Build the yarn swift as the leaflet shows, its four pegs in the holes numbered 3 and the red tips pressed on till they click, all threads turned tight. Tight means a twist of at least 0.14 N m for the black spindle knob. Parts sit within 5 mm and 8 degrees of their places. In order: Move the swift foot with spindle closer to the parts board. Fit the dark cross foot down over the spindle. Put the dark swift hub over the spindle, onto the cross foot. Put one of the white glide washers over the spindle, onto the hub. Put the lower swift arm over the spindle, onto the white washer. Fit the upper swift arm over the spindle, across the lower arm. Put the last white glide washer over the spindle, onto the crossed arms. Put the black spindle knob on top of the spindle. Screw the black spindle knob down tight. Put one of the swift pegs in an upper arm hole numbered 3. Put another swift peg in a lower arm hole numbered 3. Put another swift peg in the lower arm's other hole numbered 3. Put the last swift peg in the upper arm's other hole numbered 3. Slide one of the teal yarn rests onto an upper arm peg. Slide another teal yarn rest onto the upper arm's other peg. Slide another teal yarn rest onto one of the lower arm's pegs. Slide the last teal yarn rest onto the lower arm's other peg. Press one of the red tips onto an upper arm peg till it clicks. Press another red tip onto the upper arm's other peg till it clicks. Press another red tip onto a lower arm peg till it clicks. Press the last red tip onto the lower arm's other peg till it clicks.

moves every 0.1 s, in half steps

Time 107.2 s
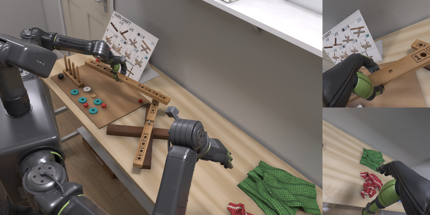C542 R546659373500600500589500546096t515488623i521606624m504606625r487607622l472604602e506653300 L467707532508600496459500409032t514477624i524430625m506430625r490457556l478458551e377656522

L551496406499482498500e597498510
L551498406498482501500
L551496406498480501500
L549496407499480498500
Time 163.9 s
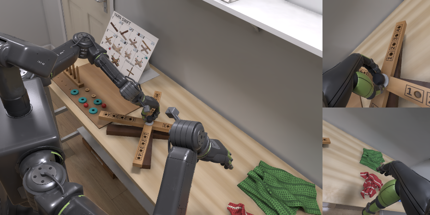C542 R546659372500600500589500546096t515488623i521606624m504606625r487607622l472604602e506653300 L506722480499600500414499450027t516476624i524433625m506433625r490459558l478459552e428653515

L497500503498592501500t499492498m500502499r500499499l500499499e447482523
Re499502503 L497500503498580501500t499493498i500503499r500498499e465478514
L497500503498574501500t499494499m500501500r500499500
L497500503498566501500t499492498i499505499m500503499l500500501
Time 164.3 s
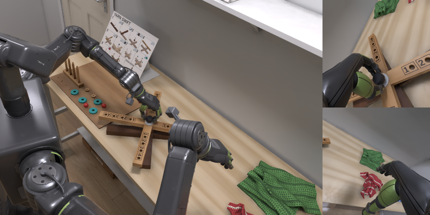C542 R546659372500600500589500546096t515488623i521606624m504606625r487607622l472604602e506653300 L506722480499600500401499511028t516475624i524433625m506432625r490458556l478459551e420649518

L497502503497560499500t499488497i499507498m500505498
L497500503498558501500t499486496i499508498m500506498r499499500l501500500
Re501498502 L497500503498560501500e503550501
L496500502498566501500t499485496i498509498m500507498l500500499e505578497
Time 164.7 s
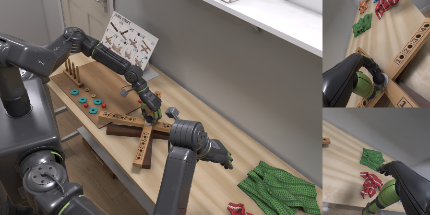C542 R546659372500600500589500546096t515488623i521606624m504606625r487607622l472604602e506653300 L506722480499600500415499553027t516475624i524433625m506433625r490457557l478459552e419653519

Re501502502 L496500502496572502500r500500499e517576490
L496502502496582502500t499485496
L496502500496594502500i499510498
L496502500498604501500
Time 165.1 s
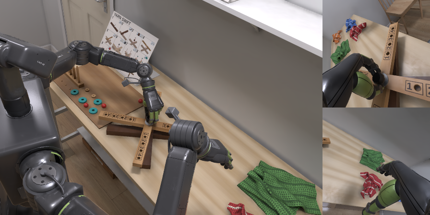C542 R546659372500600500589500546096t515488623i521606624m504606625r487607622l472604602e506653300 L506722481500600500460500592027t515474624i524432625m506432625r490457556l478459551e427665515

L495502498498608501500
L495500498497598503500t500487497i499509498e593498435
L495500498499582503500t500488497i499508498m500506498
L495500498499564503500t501494499i499504499m500503499
